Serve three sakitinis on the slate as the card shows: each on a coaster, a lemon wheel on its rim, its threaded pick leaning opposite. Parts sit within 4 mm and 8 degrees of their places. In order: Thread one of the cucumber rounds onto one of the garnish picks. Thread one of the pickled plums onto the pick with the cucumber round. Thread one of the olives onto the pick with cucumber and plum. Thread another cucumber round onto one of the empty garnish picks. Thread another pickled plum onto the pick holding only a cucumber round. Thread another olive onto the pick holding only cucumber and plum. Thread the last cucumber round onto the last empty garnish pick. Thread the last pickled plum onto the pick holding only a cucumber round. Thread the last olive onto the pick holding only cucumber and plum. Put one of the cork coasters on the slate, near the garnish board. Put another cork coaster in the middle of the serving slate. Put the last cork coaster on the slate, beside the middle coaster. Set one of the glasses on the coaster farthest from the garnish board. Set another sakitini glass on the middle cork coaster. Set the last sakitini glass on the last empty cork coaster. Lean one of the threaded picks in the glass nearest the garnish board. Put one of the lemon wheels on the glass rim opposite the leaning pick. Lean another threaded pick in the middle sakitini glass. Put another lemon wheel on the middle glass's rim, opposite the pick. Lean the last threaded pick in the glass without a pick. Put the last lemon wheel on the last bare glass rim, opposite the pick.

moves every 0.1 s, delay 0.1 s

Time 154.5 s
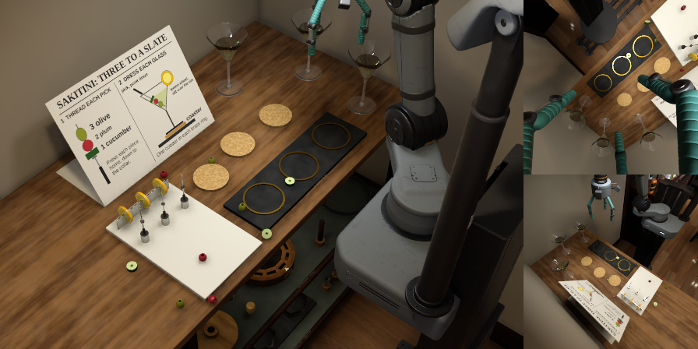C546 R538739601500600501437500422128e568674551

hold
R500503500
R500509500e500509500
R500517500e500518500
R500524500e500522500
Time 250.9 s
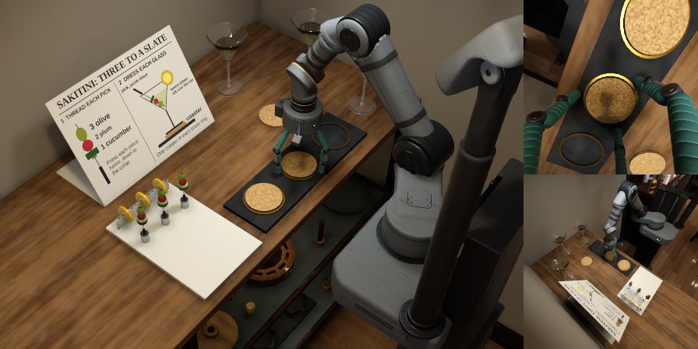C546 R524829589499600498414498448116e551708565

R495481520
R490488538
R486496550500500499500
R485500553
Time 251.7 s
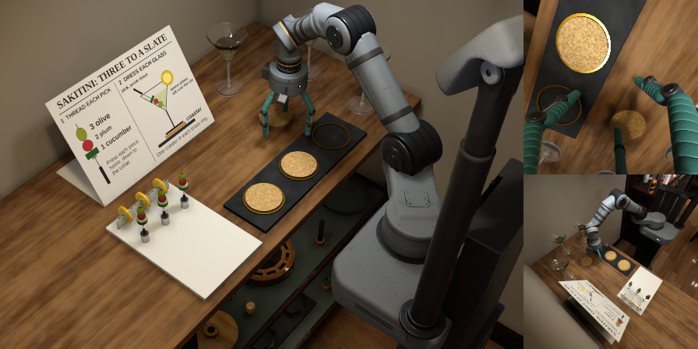C546 R515822623500600498415499448116e543722583

R487502544502500500500
R491501532
R495500519
R497500509
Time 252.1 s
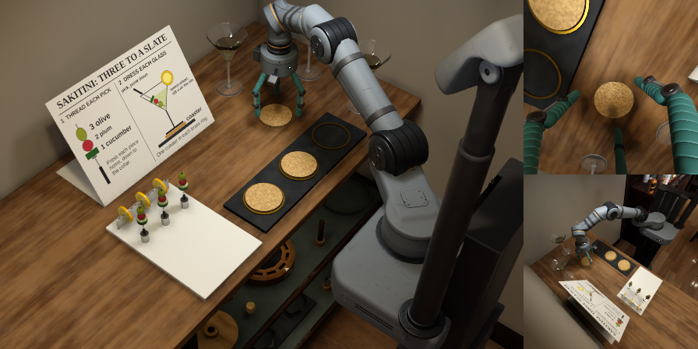C546 R510822639500600498414499448116e538735590

R498500504
hold
R500500501501500500500
hold
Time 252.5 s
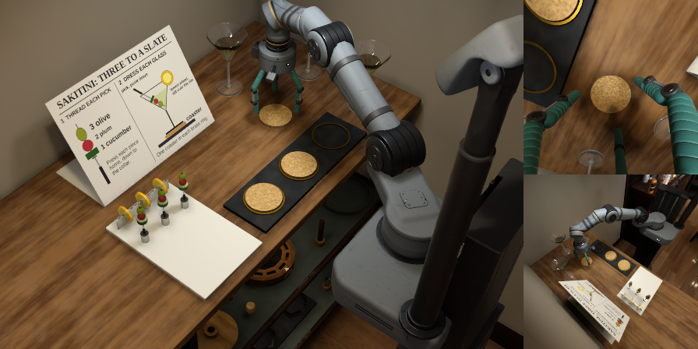C546 R510822641500600499415500448116e537735590

R500500500
hold
hold
R500511500
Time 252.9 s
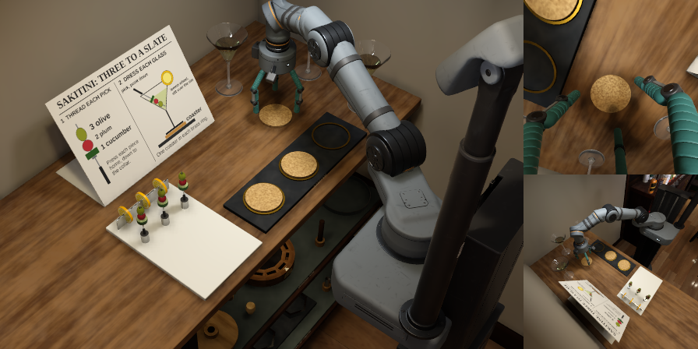C546 R510822641500600500415500448116e537735590

R500522500
R500525500
R500520501
R500511500
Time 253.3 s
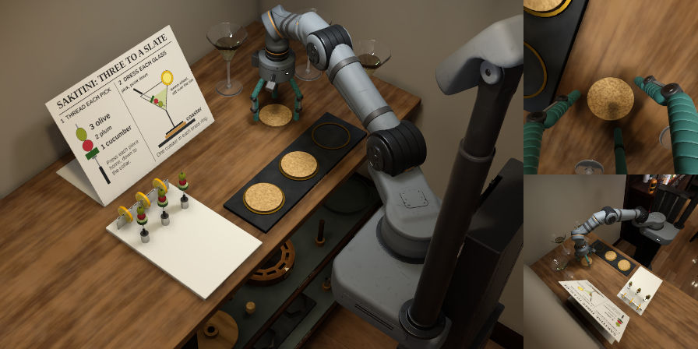C546 R510831641500600500415500448116e537740592

R500503500
hold
hold
R500500500500500500475
hold
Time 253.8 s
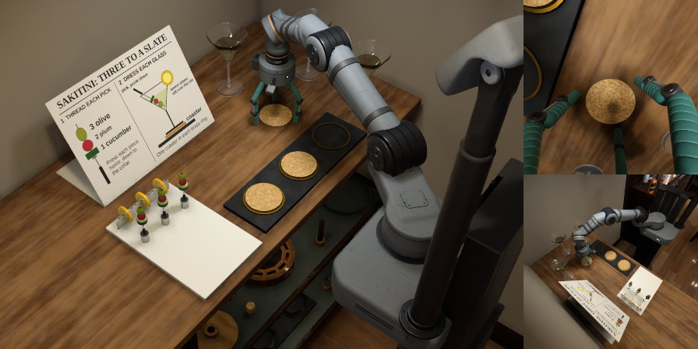C546 R510832641500600500415500448116e537740592

hold
hold
hold
hold
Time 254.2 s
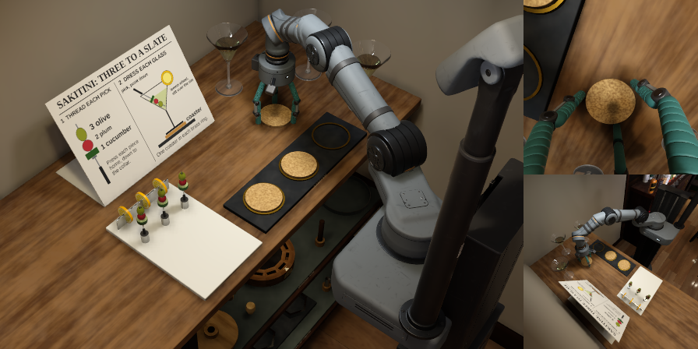C546 R510832641500600500415500448095e537740592

R501495500
R502486499
R509478495500500500496
R521473487
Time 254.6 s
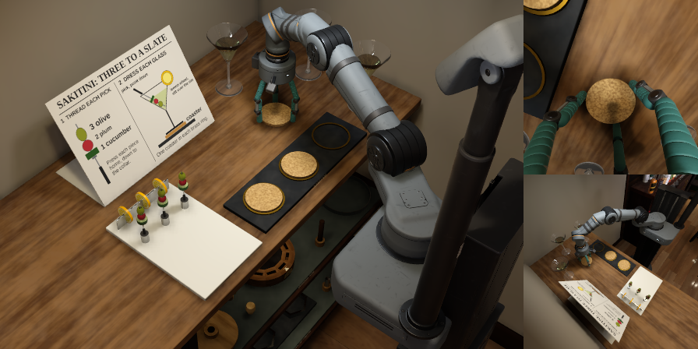C546 R510828640500600500415500448094e538735590

R532474480
R539480476e534464484
R541489474
R543497474
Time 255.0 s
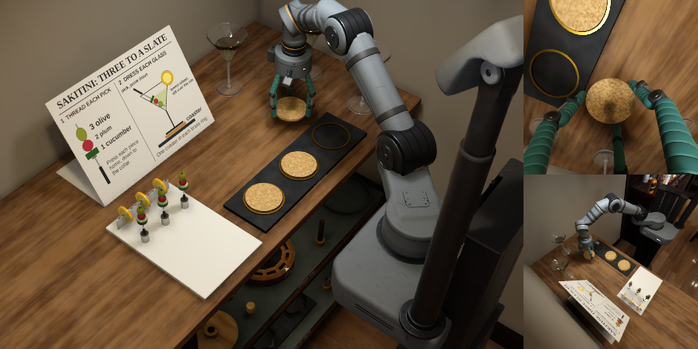C546 R524819632500600501415501448094e552719583

R542504474
R541510474
R535513478
R525511484
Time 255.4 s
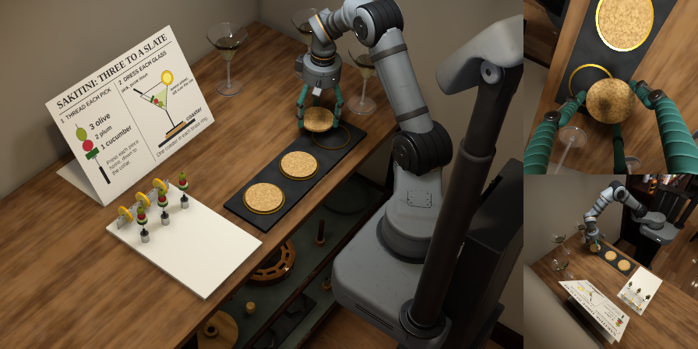C546 R542821621500600501415500448094e564711578

R514508491
R506505496
hold
R501500500
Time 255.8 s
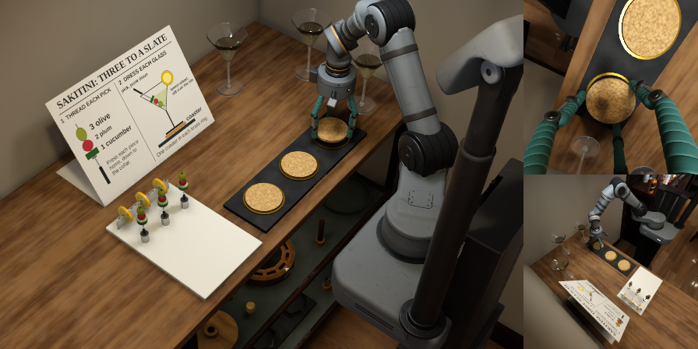C546 R547824617500600500415500448094e566711578

R501500500
hold
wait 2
R500506500
R500511499
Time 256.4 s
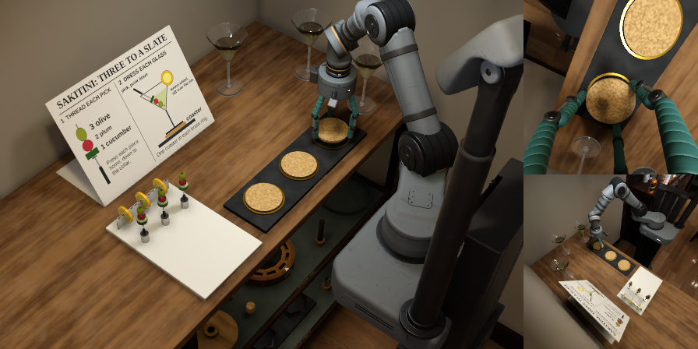C546 R548825617500600500415500448094e566711578

R500512499
R500509500
hold
hold
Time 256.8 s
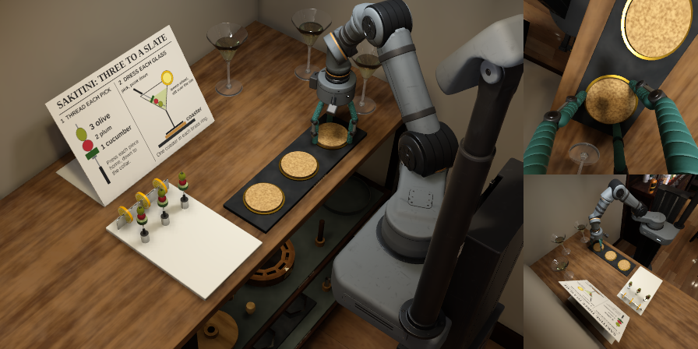C546 R548829617500600500415500448094e565713580

R500501501499500500512
hold
hold
hold
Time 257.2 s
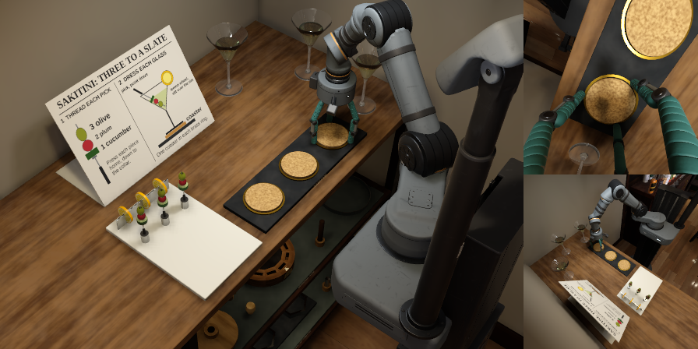C546 R548829617500600500415500448106e565713580

R500498499
R500492499
R500486500
R500483500
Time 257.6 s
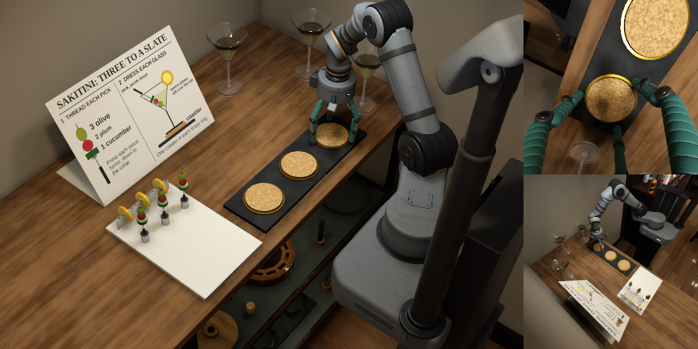C546 R548826617500600500415500448106e566712579

R500484500
R500490500
hold
hold
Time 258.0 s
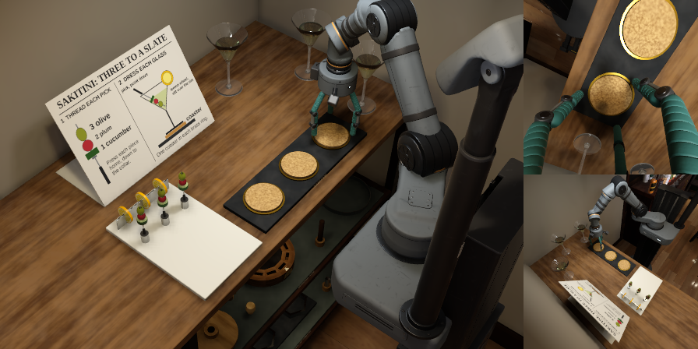C546 R548821617500600500415500448106e567709577

hold
R503499504499491495460
R507498509498481488460
R509497514497472481460
